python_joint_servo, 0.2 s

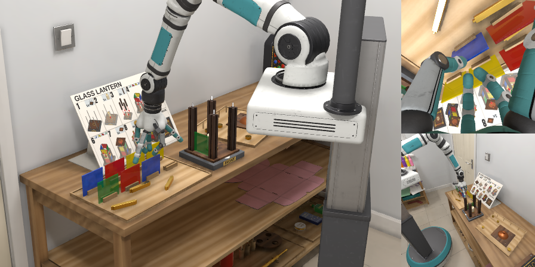R joints 25 62 94 0 19 0, 560 -235 115, 7 -4 -100, 90 -42 8, 18, tips 0 -17 146, 112 -36 130, 10 14 147, -10 14 147, -113 -37 129. Torso joints 860. Base. Camera -44 1577 988, 21 -90 -39, -97 -24 1
arm.servo_j([0.440, 1.080, 1.642, -0.004, 0.334, 0.003])
arm.gripper.move(0.018)
arm.move_thumb(0.000, -0.017, 0.146)
arm.move_index(0.112, -0.036, 0.130)
arm.move_middle(0.010, 0.014, 0.147)
arm.move_ring(-0.010, 0.014, 0.147)
arm.move_little(-0.113, -0.037, 0.129)
torso.move(0.860)
base.move(0.000, 0.000, 0.000)

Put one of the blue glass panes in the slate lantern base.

arm.servo_j([0.442, 1.106, 1.627, -0.002, 0.323, 0.001])
arm.move_index(0.113, -0.037, 0.130)
arm.move_little(-0.113, -0.036, 0.129)
